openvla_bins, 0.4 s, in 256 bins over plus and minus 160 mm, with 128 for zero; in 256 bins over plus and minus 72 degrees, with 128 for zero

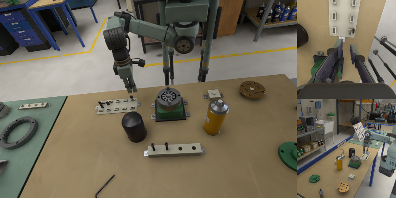R -78 -55 715, 15 64 75, -8 -75 66, 17. Base. Camera 600, -15 -65 -75

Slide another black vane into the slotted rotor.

110 138 162 130 137 139 36 128 128 128
